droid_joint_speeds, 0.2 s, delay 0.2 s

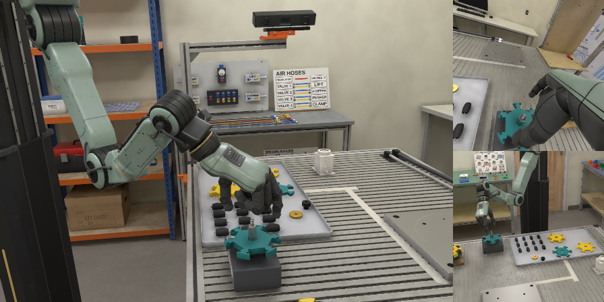R joints 38 27 100 27 -96 -8, 624 -264 162, 7 28 -96, 97 -24 0, 59, tips 19 3 149, 20 109 150, 8 53 89, -13 48 80. Torso joints 731. Base. Camera 687 -980 517, -15 94 -30, 99 14 -4

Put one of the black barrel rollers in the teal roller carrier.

[-0.14, -0.11, 0.33, -0.21, -0.06, 0.32, 0.54, -0.002, 0.028, 0.000, -0.005, -0.028, 0.000, 0.000, 0.000, 0.000, 0.000, 0.000, 0.000, 0.000, 0.000, 0.000, 0.00]
